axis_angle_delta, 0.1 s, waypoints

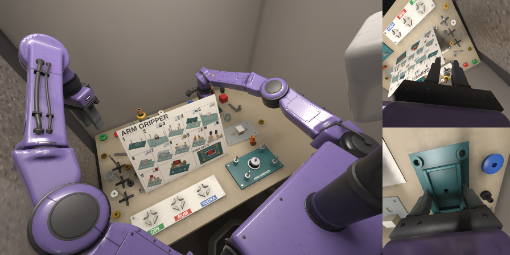R 682 -229 45, 0 0 -100, 98 -19 0, 72. L 592 281 371, 0 -1 -100, 83 55 0, 29. Base. Camera 117 234 747, 54 -34 -77, -60 -80 -7

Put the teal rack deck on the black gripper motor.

right position: -2.2 0.4 9.0; rotation: 0.13 -0.99 0.01 0.3; gripper: 6.2
left position: -0.2 0.0 0.1; rotation: -0.47 0.01 -0.88 0.4
base: 0.0 0.0 0.0
